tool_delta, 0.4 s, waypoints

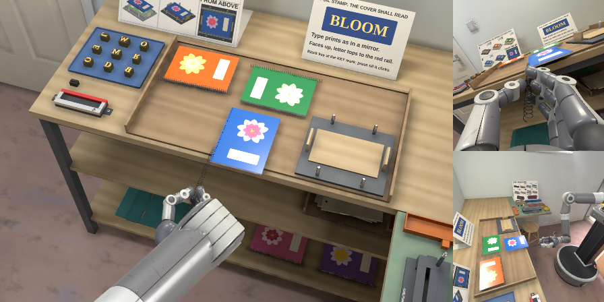R -97 1282 788, 31 0 95, 87 41 -28, 7, tips 0 -16 175, 30 2 176, 0 14 178, -30 5 176. Base. Camera 1303, -1 81 59, 100 1 0

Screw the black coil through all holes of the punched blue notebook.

R499500500501499573493t500505498i500501500m500492498r500501500 B500500500
